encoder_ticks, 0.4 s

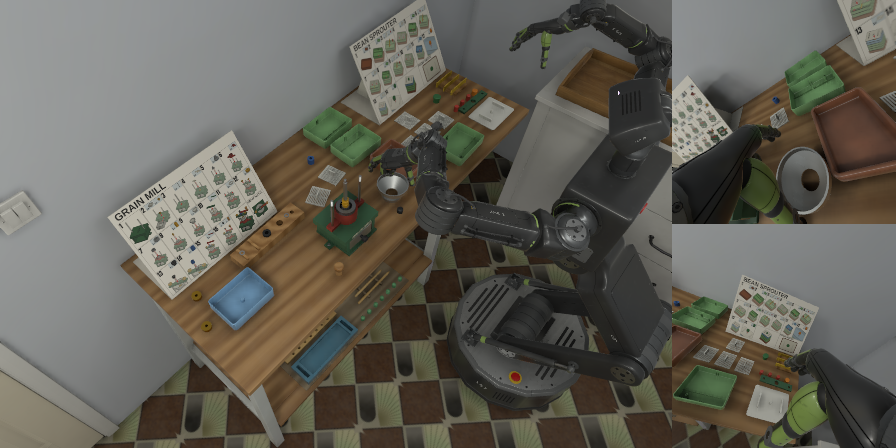R joints 125 73 -86 110 -87 87 -126, 435 -312 316, 4 25 -97, 98 -18 0, 96, tips 15 -12 123, 21 106 124, 4 106 125, -13 107 122, -28 104 102. L joints 111 40 -116 103 66 -67 85, 555 188 98, 0 0 -100, -97 -25 0, 96, tips 7 17 120, 22 -117 119, 4 -120 123, -10 -40 66, -22 -39 59. Torso joints 337. Base. Camera -12 1082 1287, 39 -43 -81, -75 -66 -1
3475,2879,1065,3303,1060,3043,616,96,15,-12,123,21,106,124,4,106,125,-13,107,122,-28,104,102,3315,2499,728,3219,2794,1282,3013,96,7,17,120,22,-117,119,4,-120,123,-10,-40,66,-22,-39,59,337,0,0,2048

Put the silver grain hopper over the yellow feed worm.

3473,2880,1065,3305,1059,3041,617,96,15,-12,123,21,106,124,4,106,125,-13,107,122,-28,104,102,3294,2493,709,3217,2765,1304,3037,96,7,18,120,22,-117,119,4,-120,123,-10,-40,66,-21,-39,59,339,0,0,2048
